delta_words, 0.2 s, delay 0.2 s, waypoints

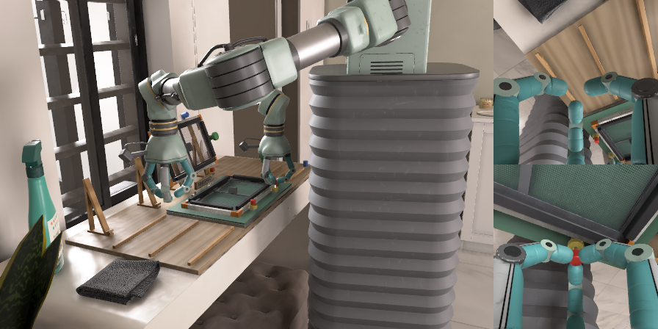R 71 449 1316, 0 100 0, 56 0 83, 9, tips 0 -12 132, 11 6 132, -11 6 131. L -184 361 974, 0 100 0, -90 0 44, 22, tips 0 19 133, 16 -10 133, -17 -10 133. Base. Camera 504, -1 28 96, 100 3 0

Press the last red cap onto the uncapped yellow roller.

R down 6 near 1 tipaway 0 open 1t500520483i474485474m526486473 L right 0 tipaway 0t500500500i500500500m500500500 B500500500
